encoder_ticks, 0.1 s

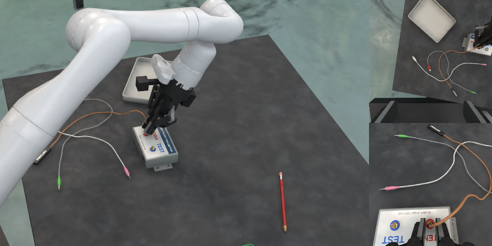R joints 15 57 11 48 -20 105 -20, 553 -167 913, -49 12 -86, 24 97 0, 14. L joints 32 27 -8 46 4 106 142, 458 39 1180, 0 0 -100, 0 -100 0, 85. Camera 37 -1129 1903, 40 63 -67, 86 -51 4
2218,2692,2174,2593,1822,3238,1816,14,2413,2360,1952,2576,2093,3258,3658,85

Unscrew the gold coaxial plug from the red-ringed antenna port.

2204,2673,2181,2638,1790,3202,1764,23,2414,2359,1952,2576,2094,3258,3658,85
